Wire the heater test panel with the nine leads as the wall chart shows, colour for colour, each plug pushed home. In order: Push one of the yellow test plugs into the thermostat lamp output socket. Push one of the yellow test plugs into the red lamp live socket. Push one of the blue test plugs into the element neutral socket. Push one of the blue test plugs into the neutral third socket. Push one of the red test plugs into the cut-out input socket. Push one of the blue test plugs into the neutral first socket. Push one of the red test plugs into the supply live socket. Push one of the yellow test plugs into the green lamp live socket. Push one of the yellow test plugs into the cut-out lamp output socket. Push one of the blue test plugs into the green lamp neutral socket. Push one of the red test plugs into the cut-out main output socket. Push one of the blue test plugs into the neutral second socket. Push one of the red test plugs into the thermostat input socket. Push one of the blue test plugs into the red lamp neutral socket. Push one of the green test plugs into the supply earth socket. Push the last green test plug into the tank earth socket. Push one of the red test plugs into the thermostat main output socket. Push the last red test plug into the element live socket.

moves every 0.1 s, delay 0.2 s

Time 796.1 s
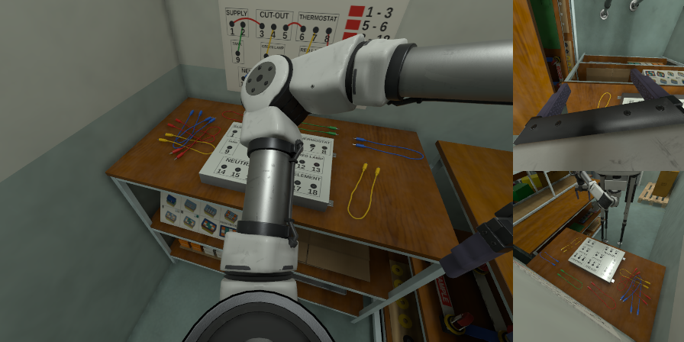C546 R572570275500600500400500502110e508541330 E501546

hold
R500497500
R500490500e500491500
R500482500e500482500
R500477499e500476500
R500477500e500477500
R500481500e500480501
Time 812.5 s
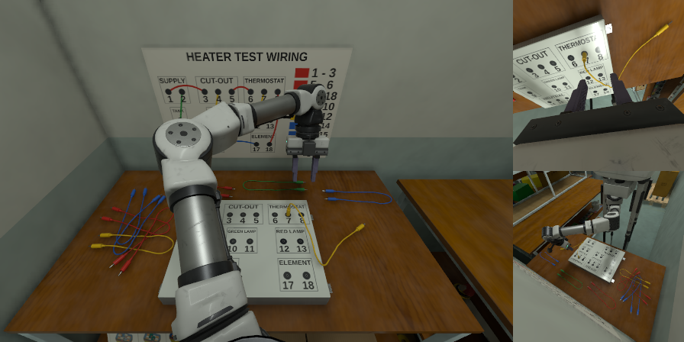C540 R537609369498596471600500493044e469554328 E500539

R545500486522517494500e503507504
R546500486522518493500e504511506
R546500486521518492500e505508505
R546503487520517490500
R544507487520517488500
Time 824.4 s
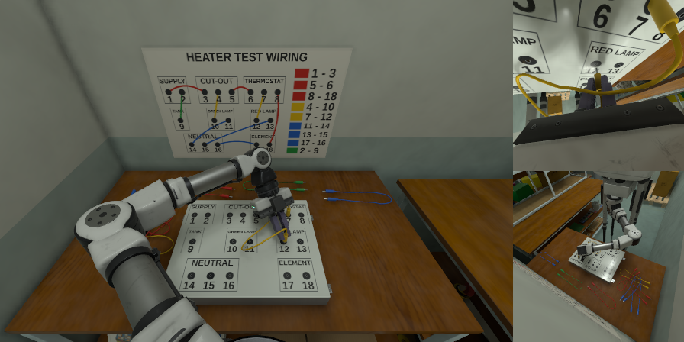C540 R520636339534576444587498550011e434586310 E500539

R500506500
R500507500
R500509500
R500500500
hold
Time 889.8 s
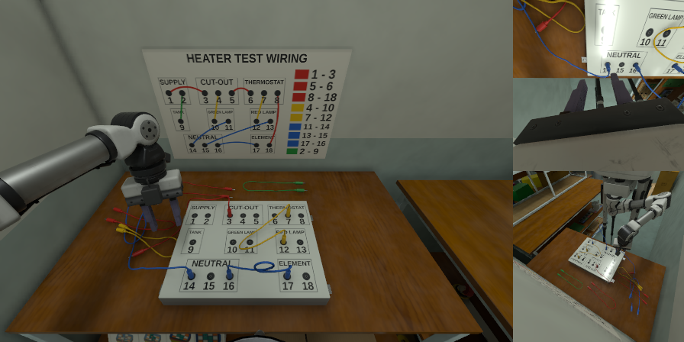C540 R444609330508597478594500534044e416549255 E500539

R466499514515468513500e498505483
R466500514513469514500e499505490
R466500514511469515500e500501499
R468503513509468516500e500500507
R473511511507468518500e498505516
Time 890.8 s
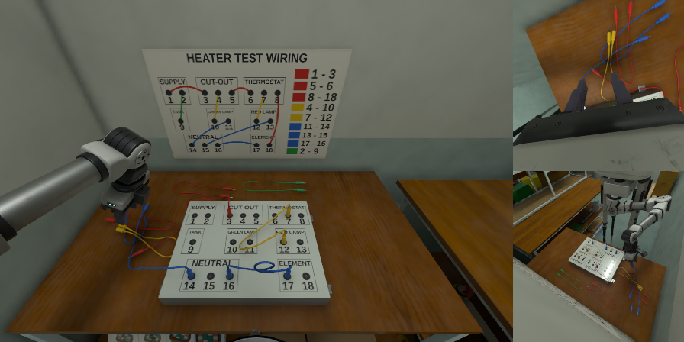C540 R413616342457590503507500600044e414555253 E500539

R500539499495470517500e511515558
R501536499494473515500e514516554
R502531498495480510500e514513543
R501523499496487507500e511510529
R500515499
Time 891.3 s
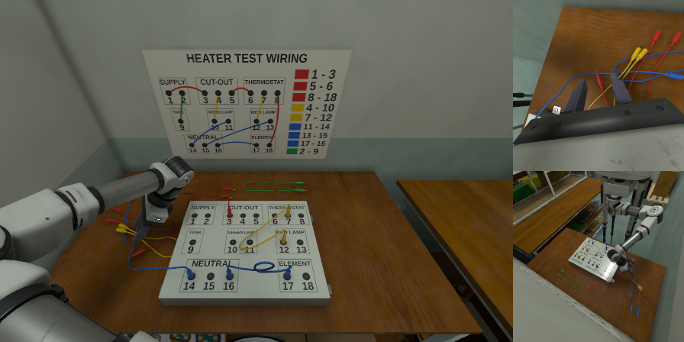C540 R413636341438572469455500589044e419560281 E500539

R500509500
hold
hold
hold
R493515495500500500482
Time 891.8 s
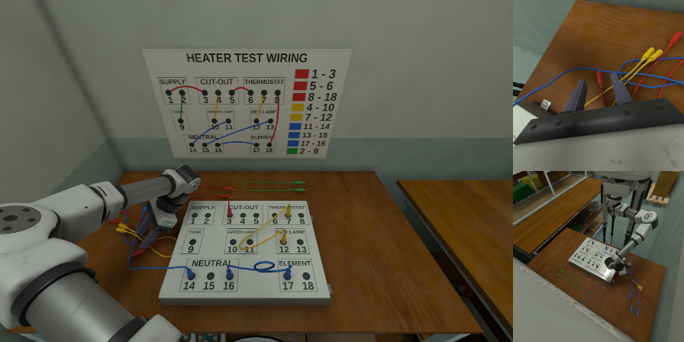C540 R413643341438567459445500584044e421564289 E500539

R487529490500501501500
R487530490500502501500
R493519494500502500500
R497510497
R499506499
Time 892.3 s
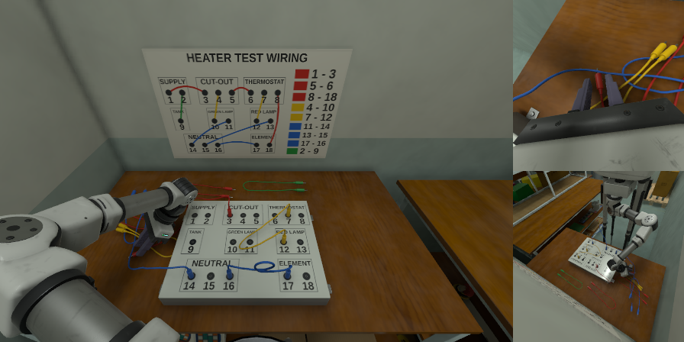C540 R409653338437566460447500585026e420568287 E500539

R499503500
hold
R500501500500500500474
hold
hold
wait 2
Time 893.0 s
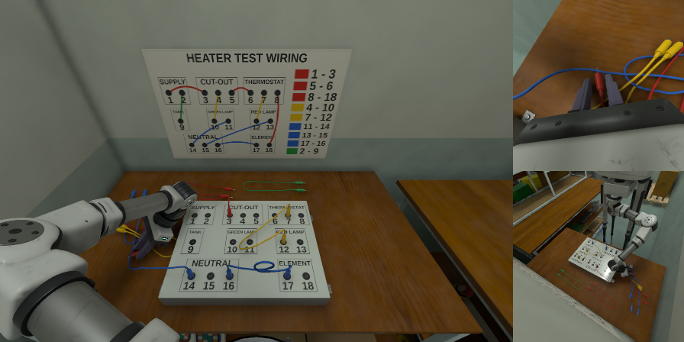C540 R409655338437566460447500585026e419569287 E500539

hold
hold
hold
R499485500500501500500
R500468500501502498500
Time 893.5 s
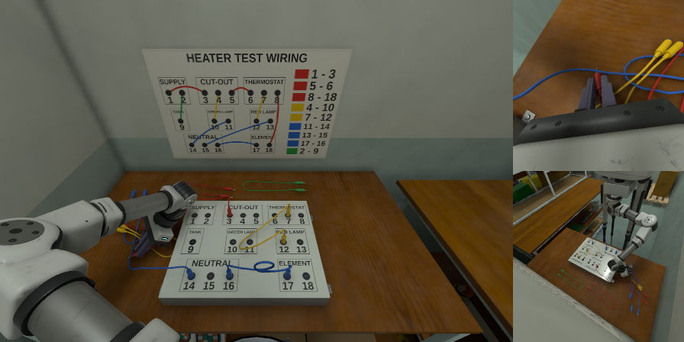C540 R409655338437566460447500585011e419569287 E500539

R500451500505506492500
R500444500508512485500
R499442500509515481500
R500444501509516479500e492481442
R501446502508517478500e490499447
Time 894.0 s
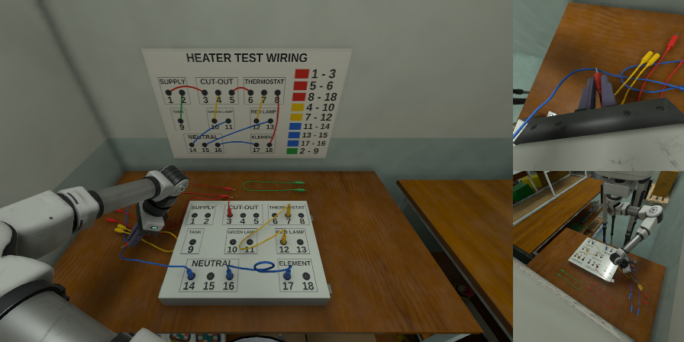C540 R409637338441575470455500589011e418556276 E500539

R502448503507517477500e493503457
R507452506506516477500e496504474
R515459512504516477500e498504490
R526472519503517477500e497510508
R535485525501517476500e498510520
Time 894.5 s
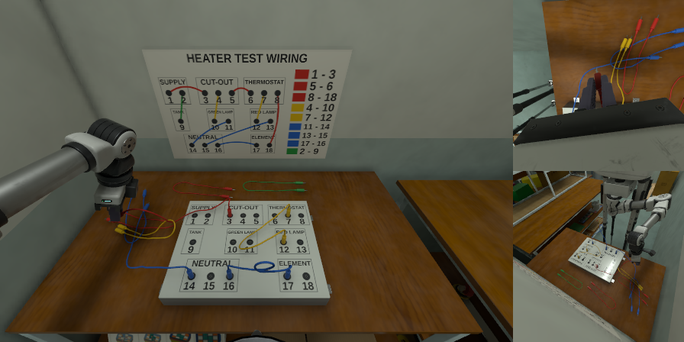C540 R410610339470595495482500598012e415552253 E500539

R540494529500516476500e499513530
R541498530499516477500
R542501530498516477500
R542505529496516477500
R540515528494516477500
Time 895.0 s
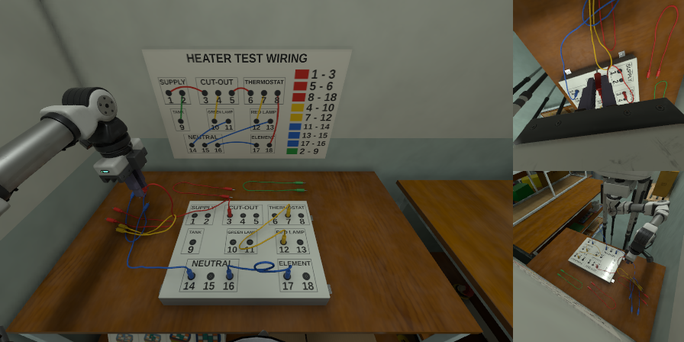C540 R427602352511599499511500599012e414558263 E500539

R536527525493516477500e511531547
R526540518493516479500e512528541
R515549511493514481500e512528533
R506550505494511486500e510531524
R502546502495507491500e508530516
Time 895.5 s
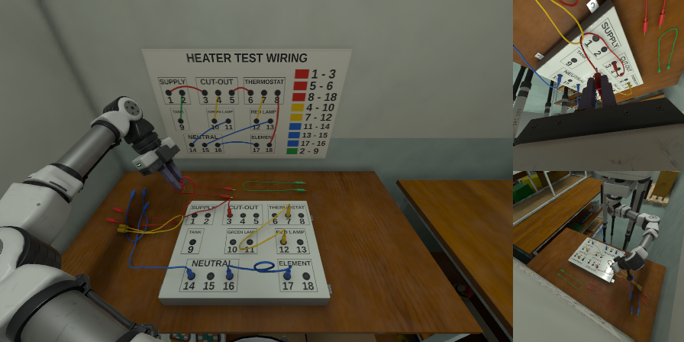C540 R446612364547586480540500592012e419572286 E500539

R500534500498504496500e504519507
R500522500
R500510500500500500500
hold
hold
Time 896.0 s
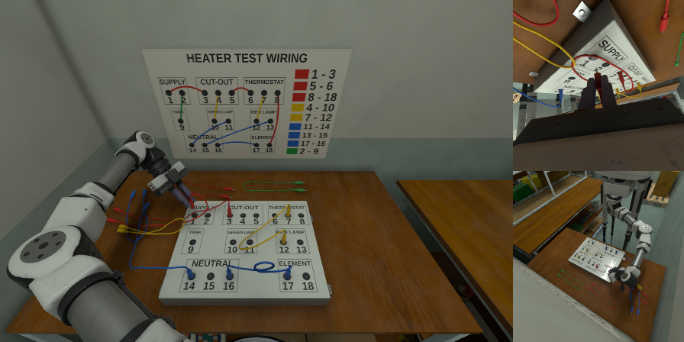C540 R448632366557576468550499586012e422584294 E500539

hold
R499500499
R499503499499500500500
R500505499498500500500
R501506499497500501500
R500506499
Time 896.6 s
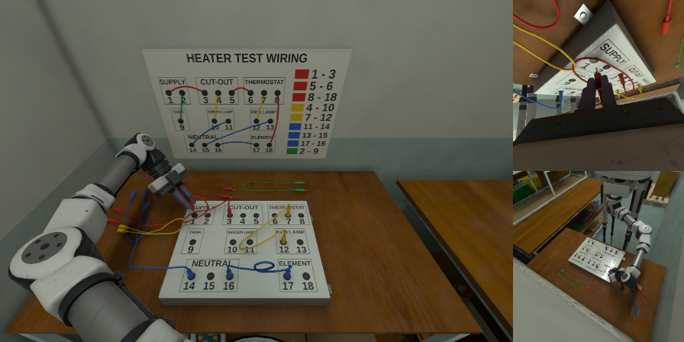C540 R448634365557576467550500587012e422585294 E500539

R500506500
R500506500
R500505500
R500505500
R500505500
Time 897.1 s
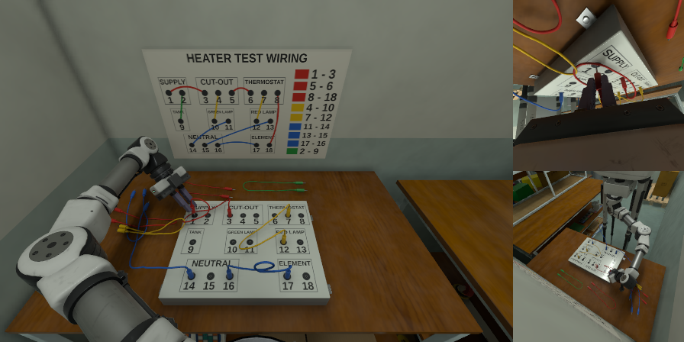C540 R448637365556575465550503587012e423586295 E500539

R500506500
R500506500
R500507500
R500508500
R500508500
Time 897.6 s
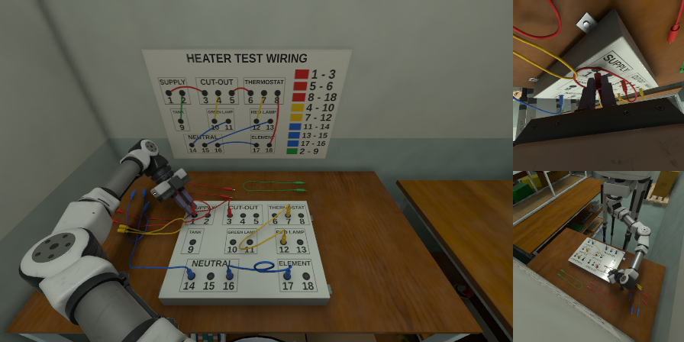C540 R448639365556575466550502587012e423587296 E500539

R500509500
R500511500
R500512500
R500511500
R500512500
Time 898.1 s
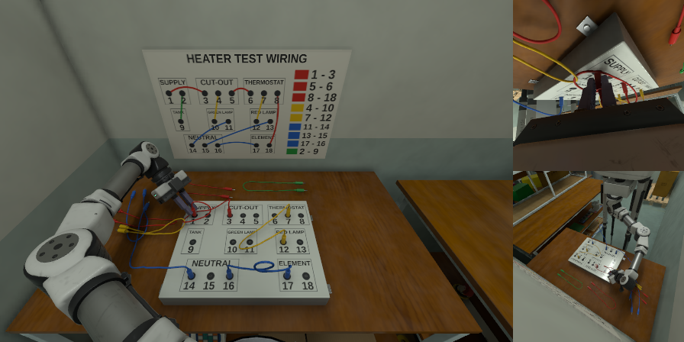C540 R448641366557575465550502587012e423588296 E500539

hold
hold
R500502501500500501500
hold
hold
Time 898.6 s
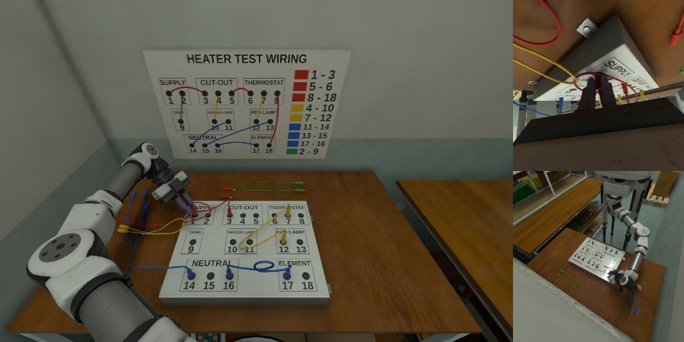C540 R448641366557574465550502586012e423589297 E500539

hold
hold
hold
R500501500500500500500
hold
hold
hold
R500500500
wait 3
R500500500500500500517
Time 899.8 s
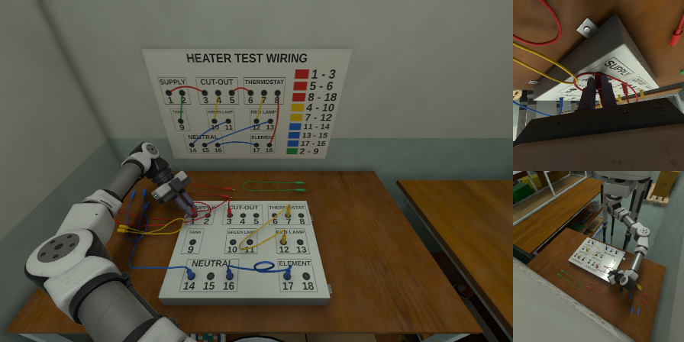C540 R448641365557574465550502586012e423588296 E500539

hold
hold
hold
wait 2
R493491504501500501500
R486480508
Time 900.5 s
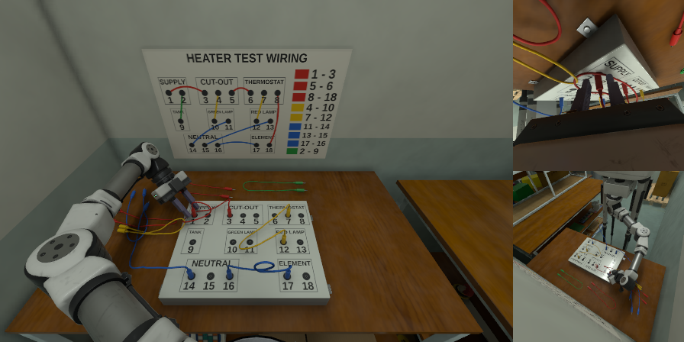C540 R448641365557574465550502586029e423588296 E500539

R484464509503499504500
R486454507505498508500e499458496
R485446503508496515500
R481446498510495521515
R470459492512495523500
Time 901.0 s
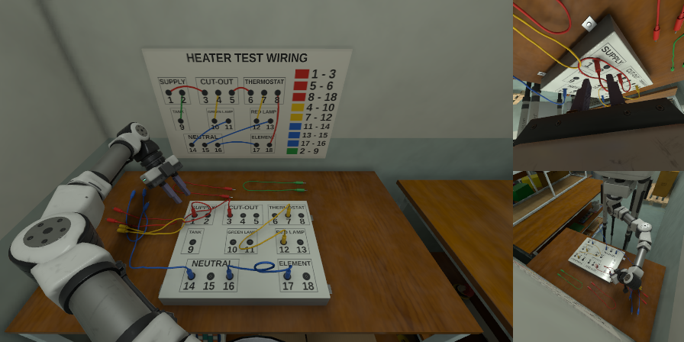C540 R441625369551581470549502587029e424578297 E500539

R457475489512495524500
R450489488511495524500
R450496488511495525500
R451499487510495525500e494483464
R451500487510495525500e492493466
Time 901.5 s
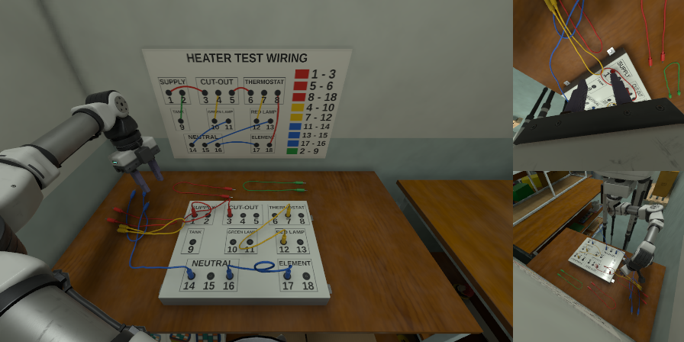C540 R422610364514599492540502592044e420556280 E500539

R451504488510494525500e491501469
R453510488509494525500e491508472
R462524490508495526500e493510478
R473537493508495526500e495509487
R485546496507495525500e497509499
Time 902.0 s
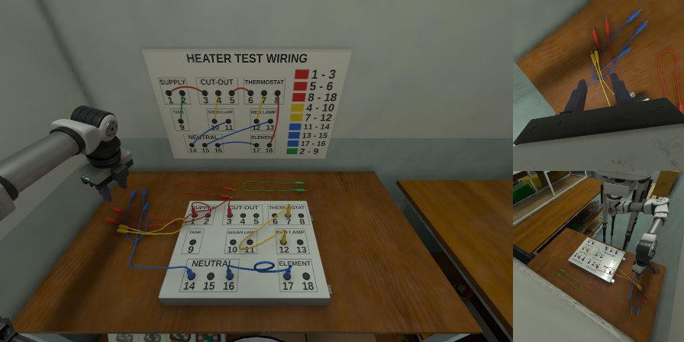C540 R397613358469595509530501595044e416553264 E500539

R494549498506495523500
R499546500505496520500
R501539500504497517500
R500530500503497512500
R500524500502498507500
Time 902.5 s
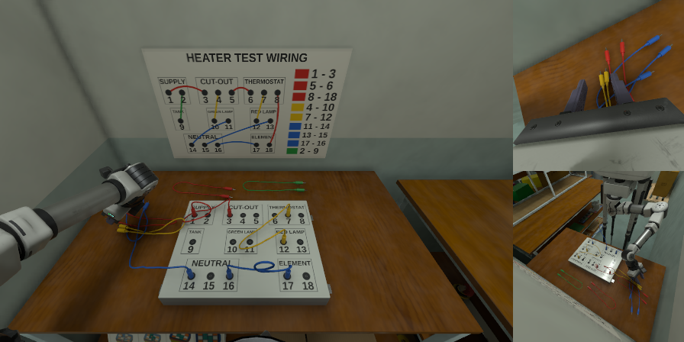C540 R392635357434573515522501598044e414559263 E500539

R500516500501499504500
R500509499
R500503500
R500501500
hold
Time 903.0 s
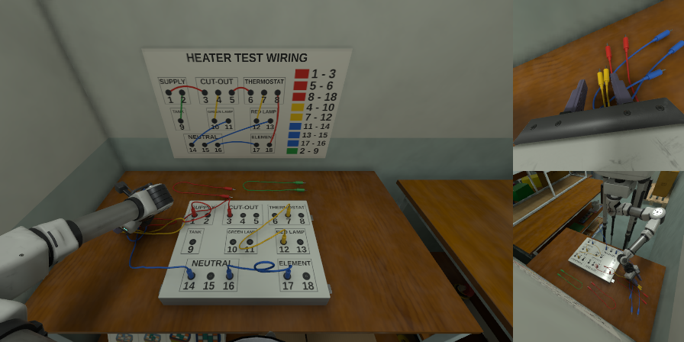C540 R392644356426566515520500598044e413566269 E500539

hold
R491502501499501495480
R482506501498501489500
R470514502496501483500
R466520503496502480500
R473520503497502483500
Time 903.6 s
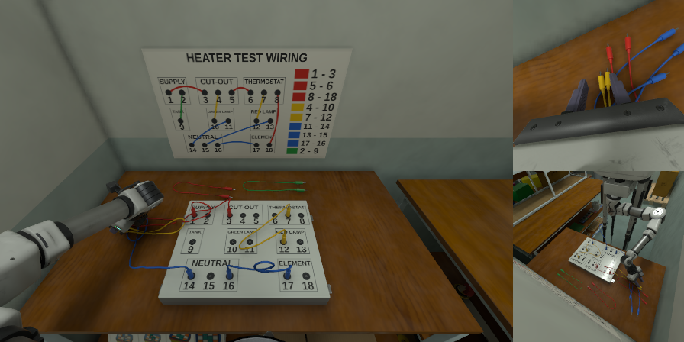C540 R387646357434573514521500598033e413567267 E500539

R485516501498502489500
R494510500499501495500
R498506500
hold
R500501501
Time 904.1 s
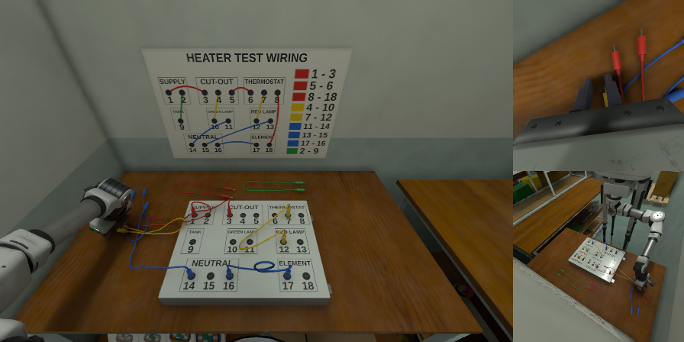C540 R377654357451587511523500597024e411574265 E500539

R502500503
R503500505
R505500506
R506500505
R508499502500500502500
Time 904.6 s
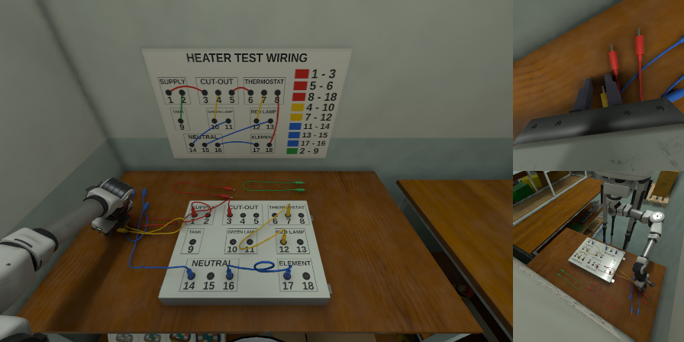C540 R378655359451586511523500597024e412574266 E500539

R509499498501500504500
R510499496502500507500
R510499496502500510500
R512499496502500511500
R512499497503500511500
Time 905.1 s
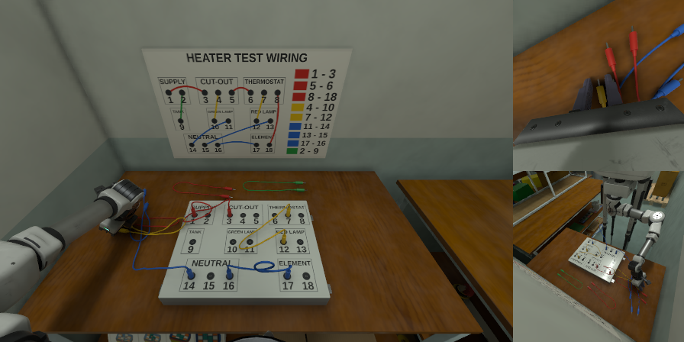C540 R382654359445582513523500597024e412573267 E500539

R508500497502500508500
R505501498501500505500
hold
R501501500500500500476
R501501500
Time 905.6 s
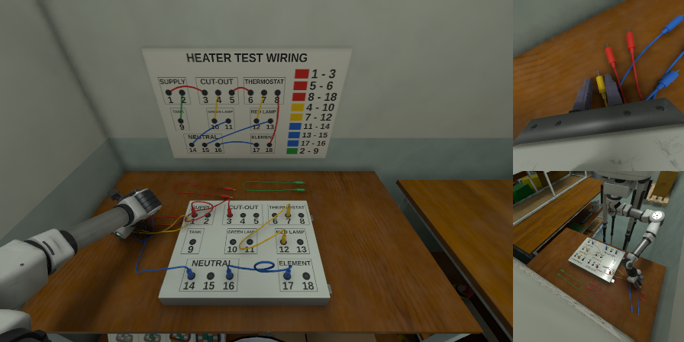C540 R386654358433573516523500597024e412572267 E500539

R501502500
hold
hold
hold
hold
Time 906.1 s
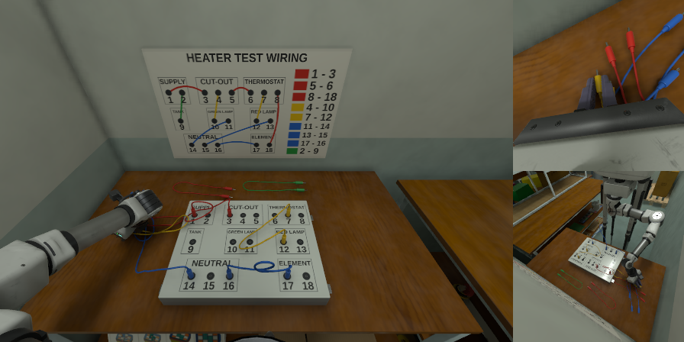C540 R387654358434573516523500597012e412572267 E500539

hold
hold
hold
hold
R500485500499500500500
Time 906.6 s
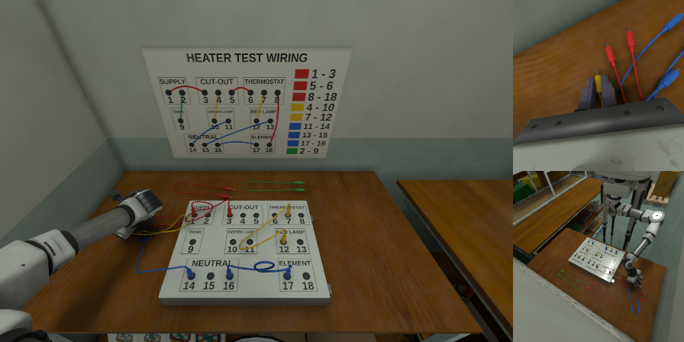C540 R387654358434573516523500597012e412572267 E500539

R500468500499501499500
R500451500498506495500e503466485
R500443500497510490500
R501437501495513486500
R503436501494515484500e505474478
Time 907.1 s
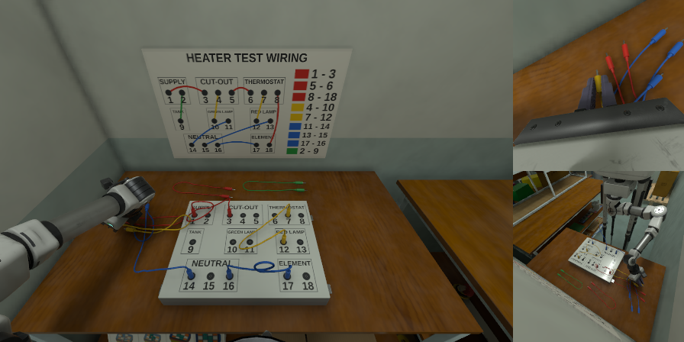C540 R387640357438576517528501596012e413565264 E500539

R510436500493517484500e501491483
R519441498492517484500e501495491
R535454495490517484500
R550467492488518484500
R561481490487519484500
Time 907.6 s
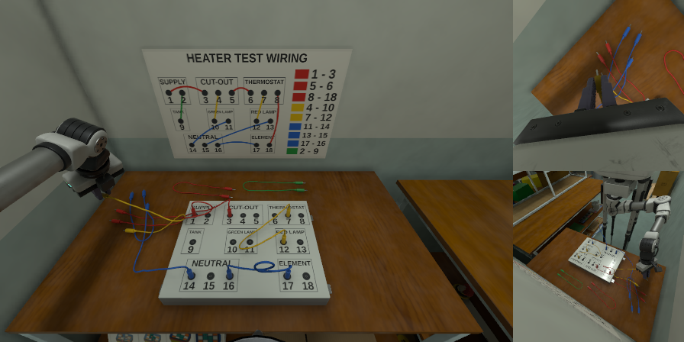C540 R392609357467592520553501585012e414554255 E500539

R565492489486519484500
R566499489484518485500
R567502488483518486500
R567502488482519487500
R567502488482519488500
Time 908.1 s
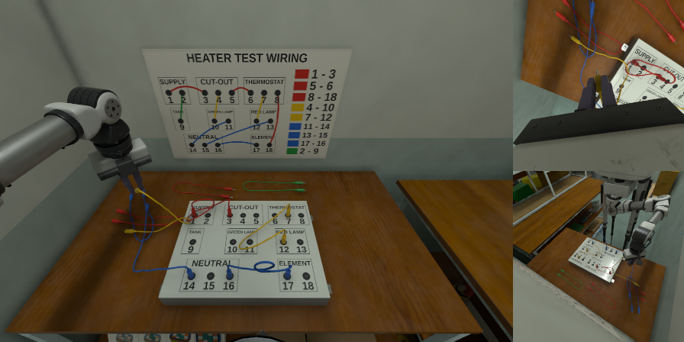C540 R424602352497600502578501563012e416551259 E500539

R566502488481518490500
R566502487481518491500e514497540
R566503487481518493500
R565506488482517494500
R559519489482516495500
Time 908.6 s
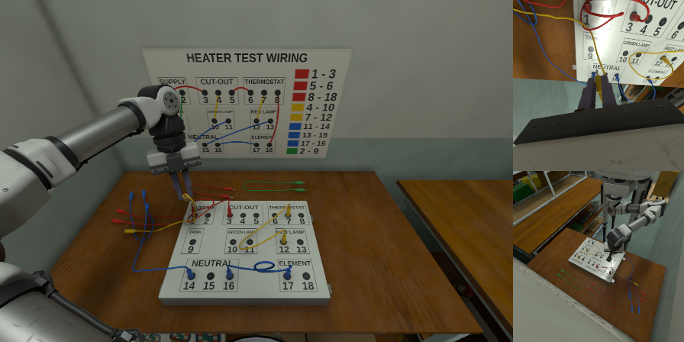C540 R457602345510595469594501534012e420551276 E500539

R549533490482515496500
R532545494484514498500e518522541
R517551497487512499500e520511533
R505549499491509499500e515512524
R501543500494505499500e511511517
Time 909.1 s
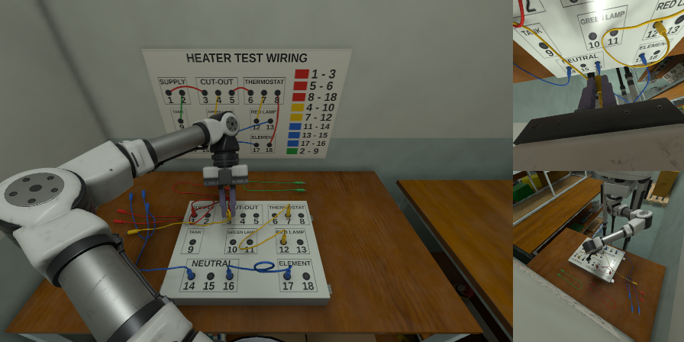C540 R482617341503580440600501506012e430558299 E500539

R499532500e508504511
R500521500500501500500e505500506
R500510500
hold
hold
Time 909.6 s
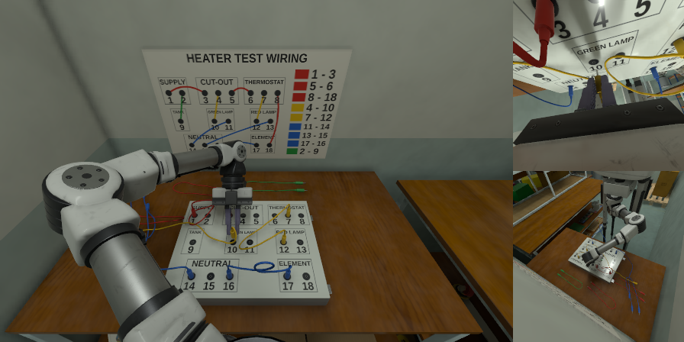C540 R483635340500575433600500499012e435561308 E500539

hold
hold
R498501501498500501500
R497503501497500501500
R497505500
R499505500499500500500
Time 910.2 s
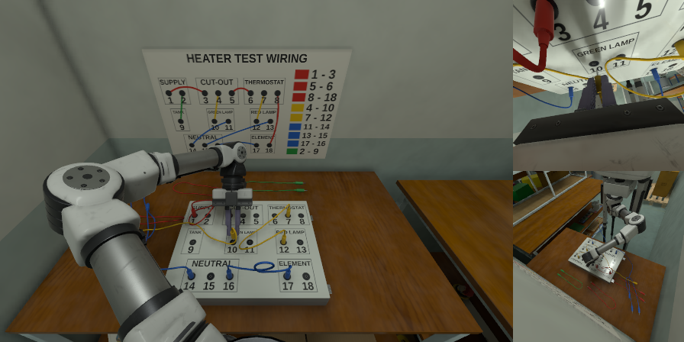C540 R482635341499574433600500499012e436562308 E500539

R500505500
R500505500
R500505500
R500505500
R500505500
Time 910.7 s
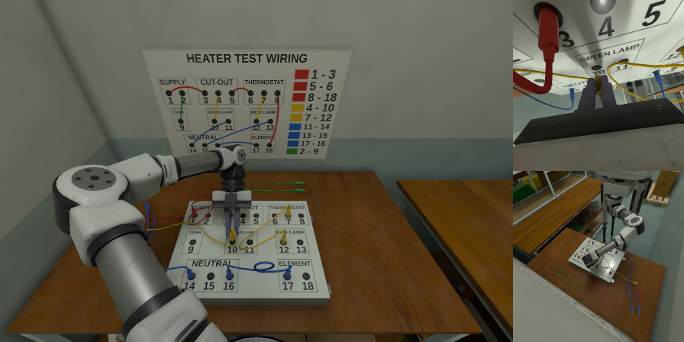C540 R482638341499573431600501499012e436564309 E500539

R500505500
R499505500
hold
hold
hold
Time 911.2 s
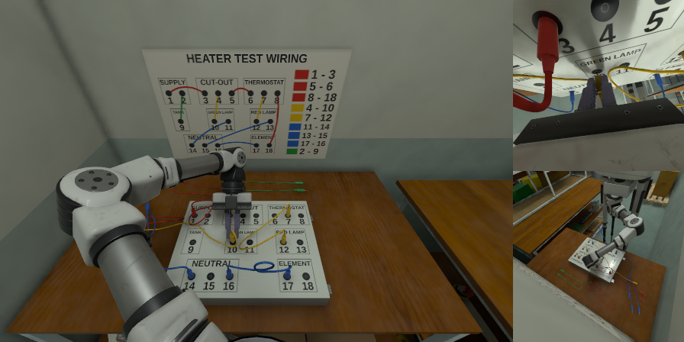C540 R482640341499573431600500499012e436565310 E500539

hold
R499500500
R499499500500500501510
R499499500500500501507
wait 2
R500499500
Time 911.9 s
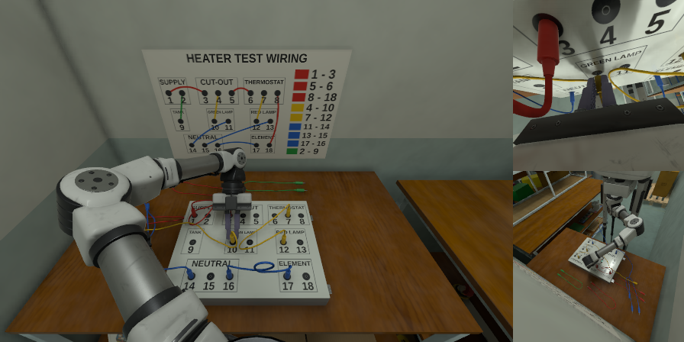C540 R482640341499573431600501499014e436565309 E500539

R501497500
R501494500500500500481
R500495500
hold
hold
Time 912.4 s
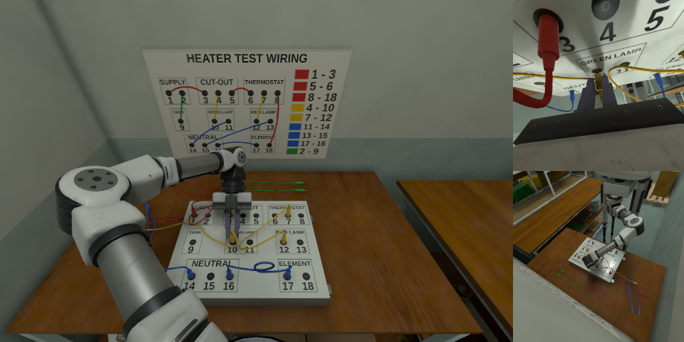C540 R482639341499573431600501499012e436565309 E500539

hold
hold
R500501500501500500500
R500501500502500500500
R500502500502500500500
R500504500
